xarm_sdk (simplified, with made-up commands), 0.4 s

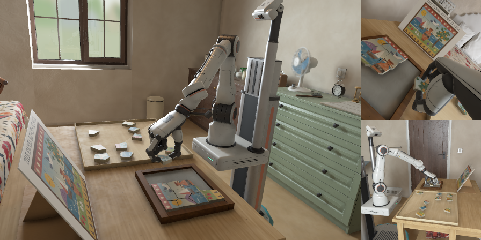R 538 318 49, 2 0 -100, 99 15 2, 19, tips 24 39 154, 24 95 156, 9 64 89, -14 61 79, -31 60 72. Base. Camera 939 1238 529, -43 -86 -30, -90 43 7
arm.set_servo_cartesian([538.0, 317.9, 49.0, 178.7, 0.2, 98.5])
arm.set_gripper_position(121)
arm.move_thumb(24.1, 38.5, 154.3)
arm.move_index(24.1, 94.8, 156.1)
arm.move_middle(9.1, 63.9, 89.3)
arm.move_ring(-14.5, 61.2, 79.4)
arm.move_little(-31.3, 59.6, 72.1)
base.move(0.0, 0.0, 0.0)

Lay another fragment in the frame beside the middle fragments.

arm.set_servo_cartesian([559.1, 399.4, 39.8, 178.4, 0.0, 86.8])
arm.set_gripper_position(24)
arm.move_thumb(24.7, 44.7, 152.4)
arm.move_index(25.0, 89.1, 154.2)
arm.move_middle(9.2, 63.5, 89.1)
arm.move_ring(-14.8, 61.6, 79.1)
arm.move_little(-30.7, 59.5, 72.1)
